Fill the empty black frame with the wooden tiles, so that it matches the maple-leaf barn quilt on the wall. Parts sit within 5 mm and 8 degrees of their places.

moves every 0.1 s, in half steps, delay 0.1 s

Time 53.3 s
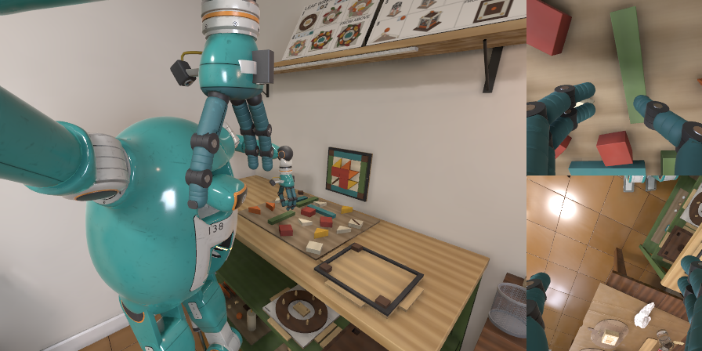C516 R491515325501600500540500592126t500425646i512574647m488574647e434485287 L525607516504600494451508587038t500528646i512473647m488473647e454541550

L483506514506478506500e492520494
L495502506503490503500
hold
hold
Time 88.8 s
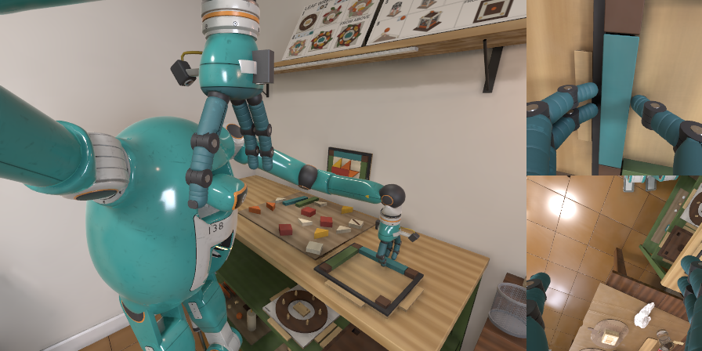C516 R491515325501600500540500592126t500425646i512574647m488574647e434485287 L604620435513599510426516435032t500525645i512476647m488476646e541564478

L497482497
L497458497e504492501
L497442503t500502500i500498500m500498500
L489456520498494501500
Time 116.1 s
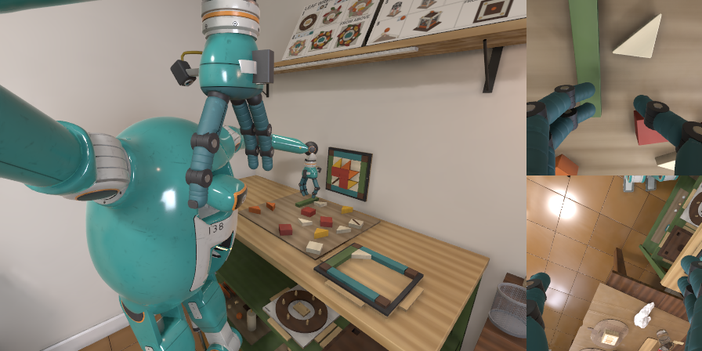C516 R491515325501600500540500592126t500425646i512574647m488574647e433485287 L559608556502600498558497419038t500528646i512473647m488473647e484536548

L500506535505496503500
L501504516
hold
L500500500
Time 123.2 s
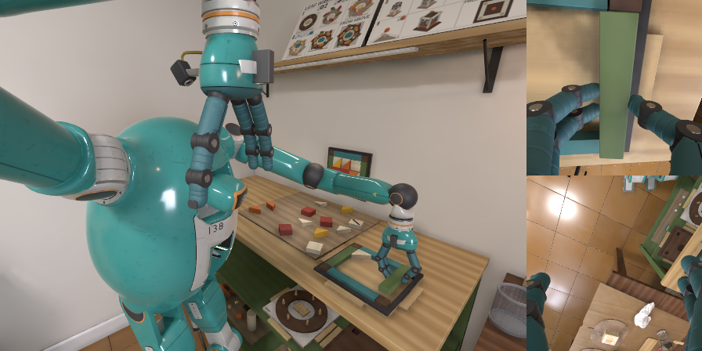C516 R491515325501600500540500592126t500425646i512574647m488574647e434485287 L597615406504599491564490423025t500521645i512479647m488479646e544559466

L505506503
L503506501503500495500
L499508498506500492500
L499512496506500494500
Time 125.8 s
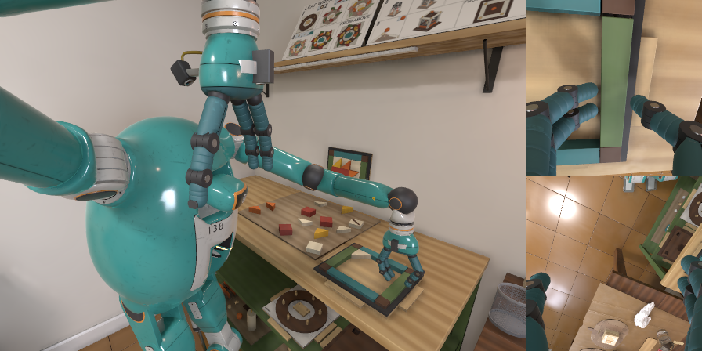C516 R491515325501600500540500592126t500425646i512574647m488574647e434485287 L598612405509599495564490423032t500525645i512475647m488476646e544558464

L479478540490480509500
L465488569488464514500
L455484591486452517500
L447484606489444518500
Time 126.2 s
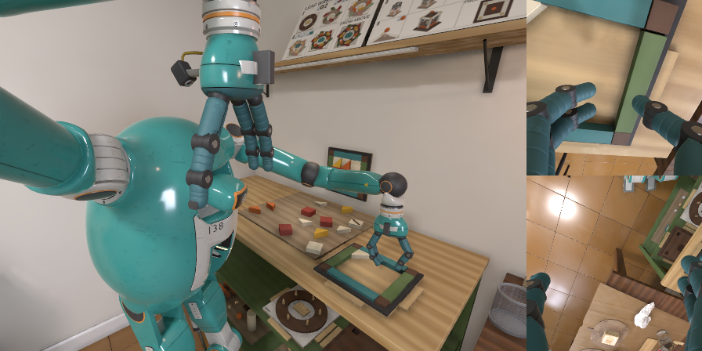C516 R492515325501600500540500592126t500425646i512574647m488574647e434485287 L592608416503599489578490439036t500527645i512474647m488474647e543560475

L442488610491440519500
L440492611496440520500e446520604
L440496611499440517500
L442498610502440514500
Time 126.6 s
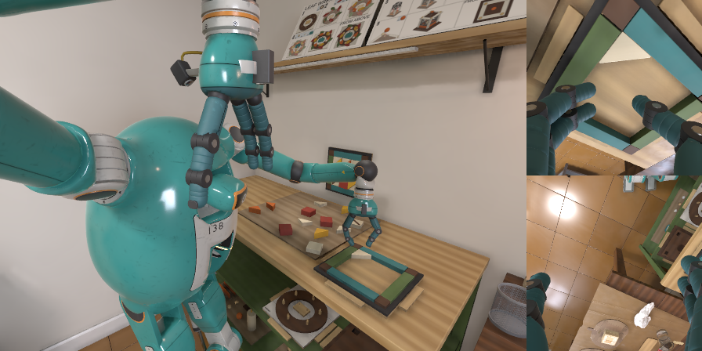C516 R491515325501600500540500592126t500425646i512574647m488574647e434485287 L579605440498599483598499479036t500527645i512474647m488474647e533565500

L442498610503440510500
L440500611504438507500
L441500608506438506500e417488582
L439502609511438507500e414486573
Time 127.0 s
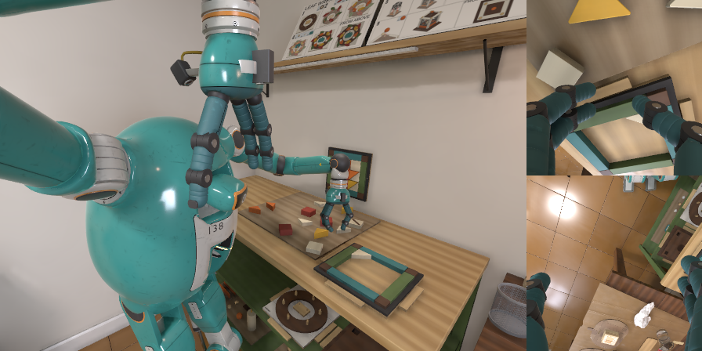C516 R491515325501600500540500592126t500425646i512574647m488574647e434485287 L564604467500599485595504531036t500527645i512474647m488474647e512563527

L439506609511440507500e410480568
L439508609513440507500e408478560
L441512608513440507500e410484547
L449514593512448505500e418492534
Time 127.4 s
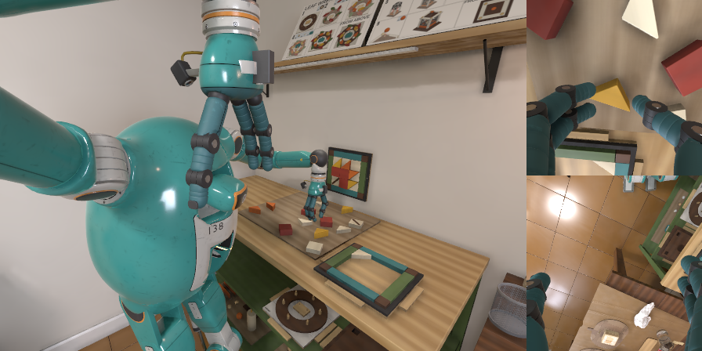C516 R491515325501600500540500592126t500425646i512574647m488574647e434485287 L553605488502600493575504566036t500527645i512474647m488474647e497560538

L458516574510458505500e439498519
L472512551508472504500
L483508533505482503500
L492504515
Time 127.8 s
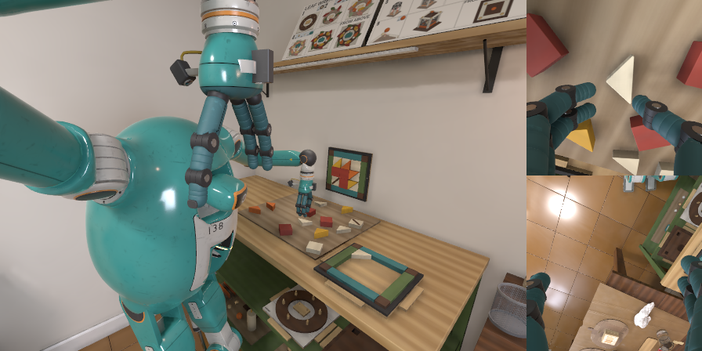C516 R491515325501600500540500592126t500425646i512574647m488574647e434485287 L545608503500600499552501585036t500527645i512474647m488474647e481559544

hold
L500500500
hold
L500504500
L504524501502500499500
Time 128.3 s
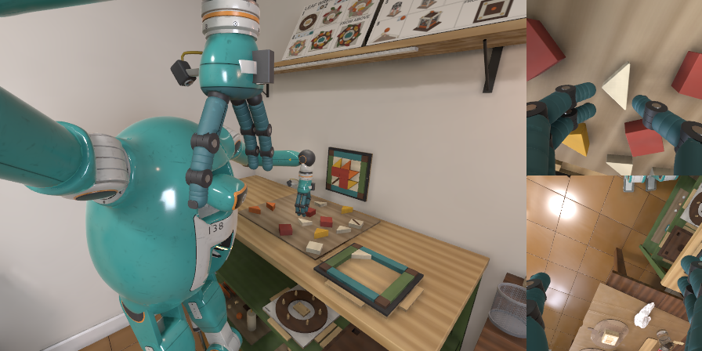C516 R491515325501600500540500592126t500425646i512574647m488574647e434485287 L544608504500600500552500586036t500527645i512474647m488474647e481559544

L507542502504498499500
L504546501
L502538499i500501500
L500526500t500496499i500503499m500503499
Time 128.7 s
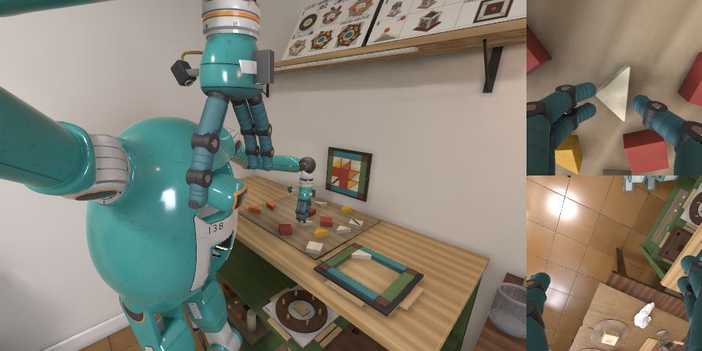C516 R492515325501600500540500592126t500425646i512574647m488574647e434485287 L545617504500600501551499586036t500527645i512474647m488474647e481561543

L500516500t500498500i500502500m500502500
Lt500497499i500503499m500503499
L500502500t500500501i500501500m500501500
Lt500497500i500504500m500503500
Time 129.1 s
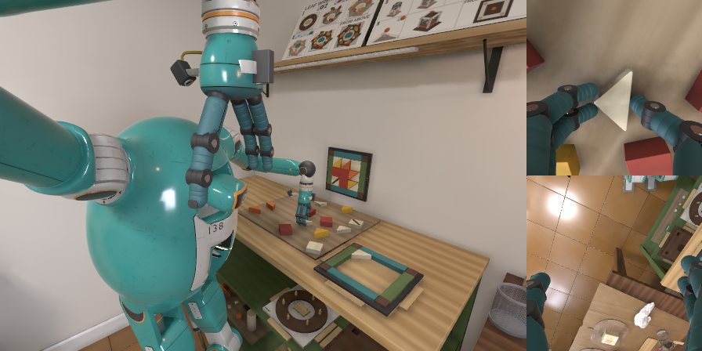C516 R491515325501600500540500592126t500425646i512574647m488574647e434485287 L545620504500600501551499586030t500524645i512476646m488476646e480563542

Lt500496501m500503501
Lt500495500i500504500m500504500
Lt500495500i500505500m500504500
Lt500499500i500500501m500501500
Lt500496498i500502499m500503499
Lt500492497i500505498m500505498
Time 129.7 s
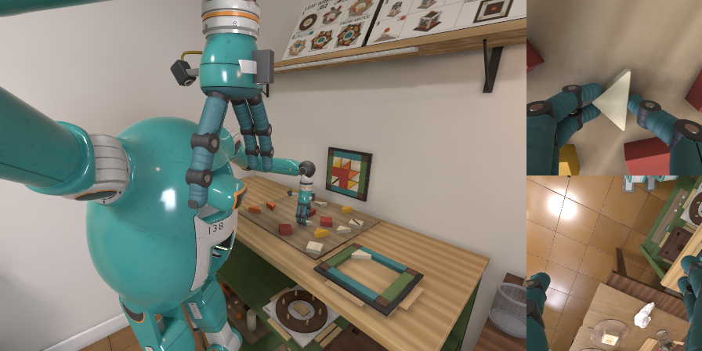C516 R491515325501600500540500592126t500425646i512574647m488574647e434485287 L545620505501600501551499586024t500521646i512480647m488479647e480563542

Lt500489496i500508497m500507498
L500498500m500507498
L500488500m500507498
L500476500
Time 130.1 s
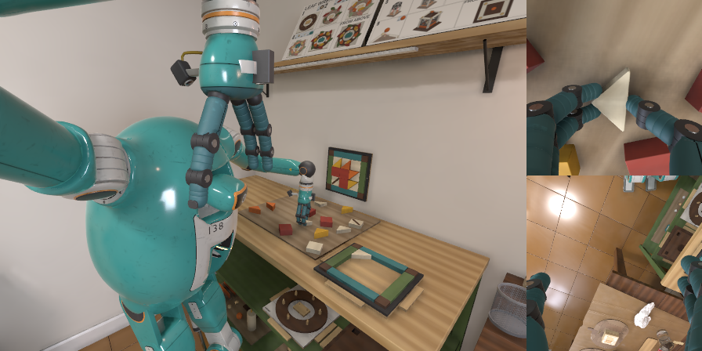C516 R491515325501600500540500592126t500425646i512574647m488574647e434485287 L545619504501600501551499586022t500519645i512480646m488479646e480562542

L500466500
L498458501t500491497
L500460500
L500470500
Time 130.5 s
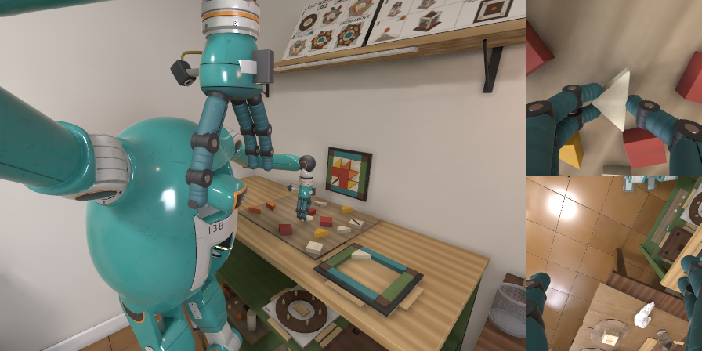C516 R491515325501600500540500592126t500425646i512574647m488574647e434485287 L545613504501600501551499586022t500519645i512480646m488479646e481560543

L500484500
hold
hold
L508494479498498501500
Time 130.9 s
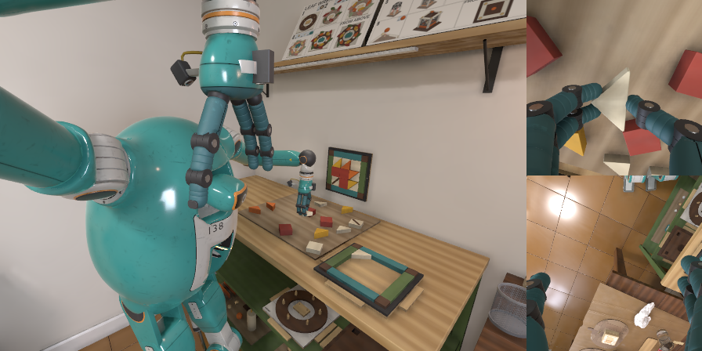C516 R491515325501600500540500592126t500425646i512574647m488574647e434485287 L545608504501600501551499586022t500519645i512480646m488479646e482558544

L519490452494494500500
L532486421492492500500e566490484
L539486396490488503500e589494470
L545488381489486504500
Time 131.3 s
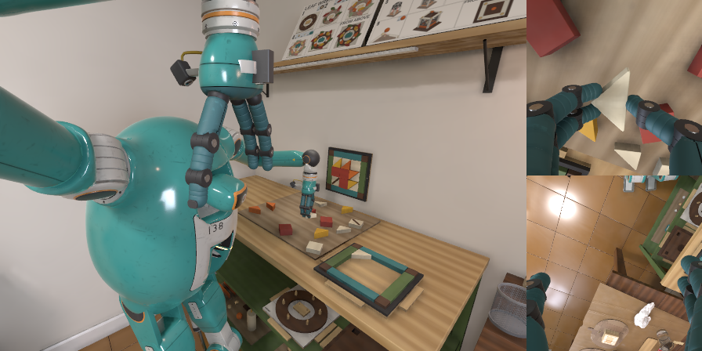C516 R491515325501600500540500592126t500425646i512574647m488574647e434485287 L549607494501600498548502588022t500519645i512480646m488479646e490558541

L547494373487486504500
L546496371487486504500e591520434
L547500373487484504500e585520428
L547502375486484502500e574534414
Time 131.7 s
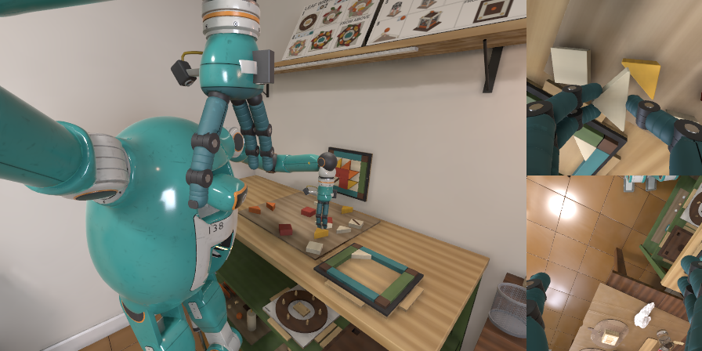C516 R492515325501600500540500592126t500425646i512574647m488574647e434485287 L559605467498599489537511592022t500519645i512480646m488479646e511562528

L547504373486486502500e565538405
L547502375489486504500e557530401
L545506373489484504500
L545512373487484504500
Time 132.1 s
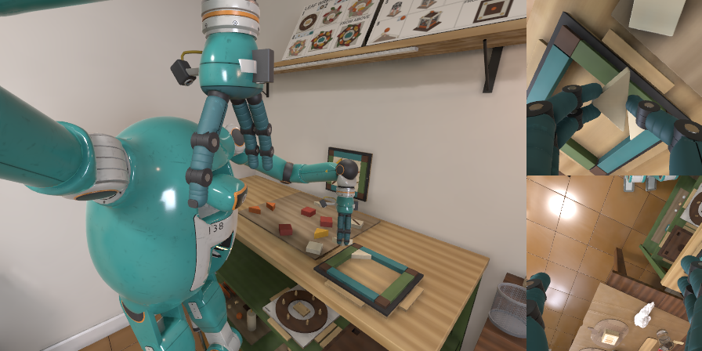C516 R491515325501600500540500592126t500425646i512574647m488574647e434485287 L569606439497598479525521595022t500519645i512480646m488479646e526569507

L546516377487486504500
L539518396490488503500
L530516415492490502500
L522514441492492502500
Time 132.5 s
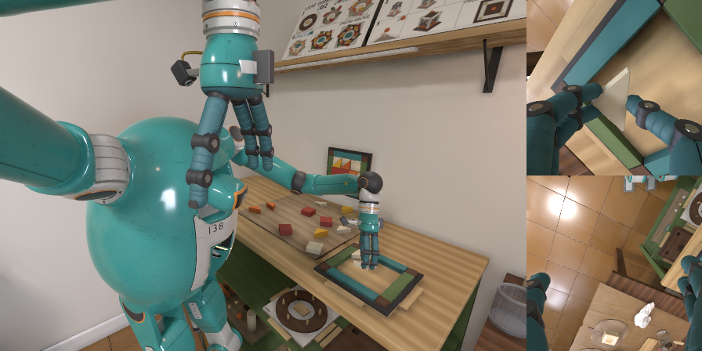C516 R492515325501600500540500592126t500425646i512574647m488574647e434485287 L579610410496595470513531594022t500519645i512480646m488479646e535572481

L513510467
L506506486498498501500
hold
hold
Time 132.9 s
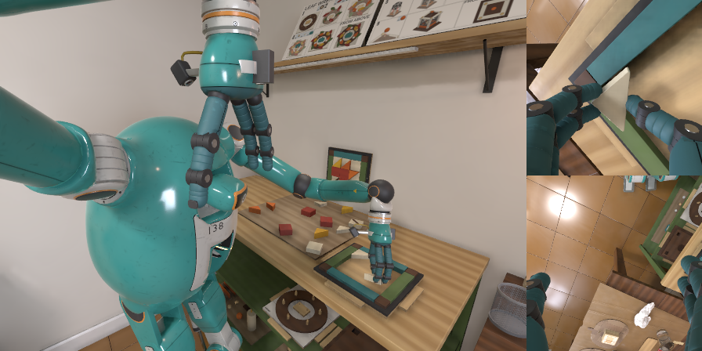C516 R491515325501600500540500592126t500425646i512574647m488574647e434485287 L582612403495594467510533594022t500519645i512480646m488479646e536572477

hold
hold
hold
L500512500499500498500
L501524502
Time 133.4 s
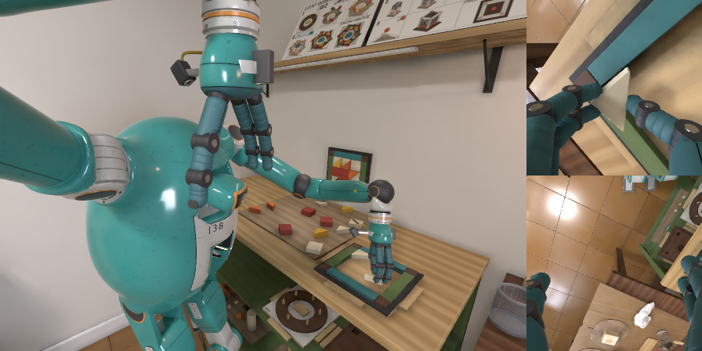C516 R491515325501600500540500592126t500425646i512574647m488574647e434485287 L582612403496594467509533594022t500519645i512480646m488479646e536572477

L499528503
L500526500
L499518496
L498508494
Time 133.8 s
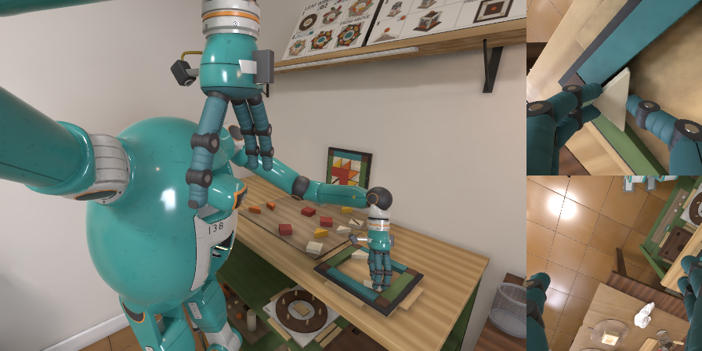C516 R491515325501600500540500592126t500425646i512574647m488574647e434485287 L582618403496594467510534594022t500519645i512480646m488479646e534574477

L499504496
L499506498t500494498i500506498m500506498
Lt500498499i500502499m500502499
Lt500501500i500499500m500499500
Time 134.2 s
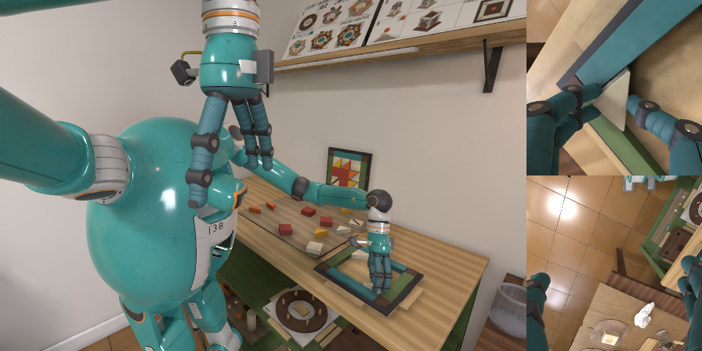C516 R491515325501600500540500592126t500425646i512574647m488574647e434485287 L582619403496594467510533594022t500520645i512480646m488479646e534575476

Lt500502500i500498500m500497500
Lt500503500i500496500m500496500
hold
hold
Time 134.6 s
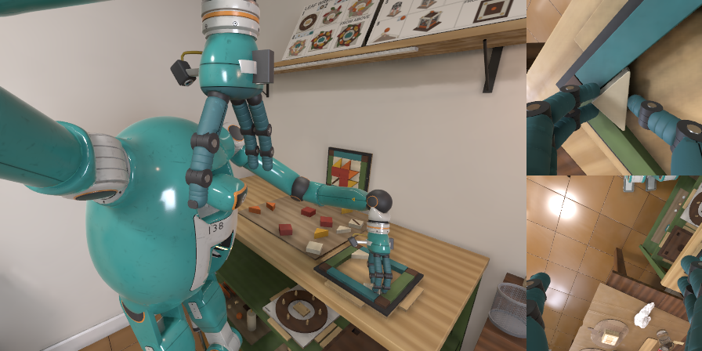C516 R491515325501600500540500592126t500425646i512574647m488574647e434485287 L582619403496594467510533594029t500523645i512477646m488476646e534575476

Lt500502500m500500501
Lt500502500
L500500492
L500498485
L499498490
hold
